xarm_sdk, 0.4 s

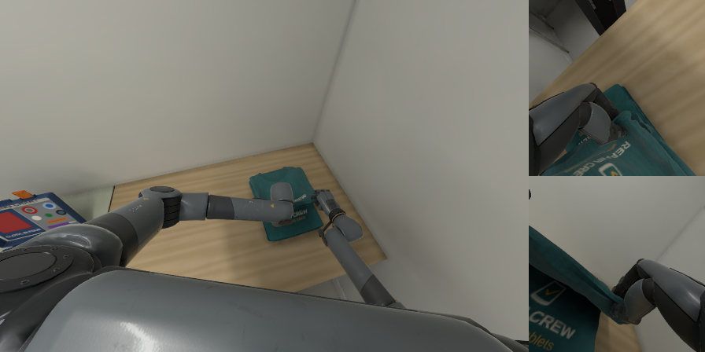R 540 -174 948, 53 22 -82, 75 33 58, 5, tips 11 27 123, 24 49 124, 6 50 126, -13 50 121. L 444 13 937, 55 23 -80, 74 32 60, 2, tips 17 -31 124, 24 -49 125, 6 -50 125, -13 -49 121. Base. Head 7 54. Camera 123 9 1674, 58 7 -81, 12 -99 0
right.set_servo_cartesian([540.1, -174.4, 947.6, 144.6, 0.7, 113.5])
right.set_gripper_position(48)
right.move_thumb(10.8, 27.5, 123.4)
right.move_index(23.6, 48.9, 124.4)
right.move_middle(5.6, 50.0, 125.5)
right.move_ring(-12.8, 50.2, 121.2)
left.set_servo_cartesian([443.5, 12.7, 937.1, 143.4, 0.5, 113.4])
left.set_gripper_position(22)
left.move_thumb(17.5, -30.6, 124.3)
left.move_index(23.6, -49.1, 124.5)
left.move_middle(5.6, -49.9, 125.5)
left.move_ring(-12.7, -48.5, 121.5)
base.move(0.0, 0.0, 0.0)
head.move(7.0, 54.4)

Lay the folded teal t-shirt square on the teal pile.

right.set_servo_cartesian([521.5, -182.8, 925.7, 145.1, 0.5, 113.6])
right.set_gripper_position(0)
right.move_thumb(21.0, 66.3, 107.7)
right.move_index(21.8, 28.4, 113.8)
right.move_middle(5.6, 37.4, 118.6)
right.move_ring(-12.8, 44.4, 118.3)
left.set_servo_cartesian([424.2, 4.5, 916.3, 144.6, 0.4, 113.4])
left.set_gripper_position(0)
left.move_thumb(21.5, -68.3, 107.1)
left.move_index(21.7, -29.3, 114.6)
left.move_middle(5.6, -37.9, 119.0)
left.move_ring(-13.1, -48.3, 121.1)
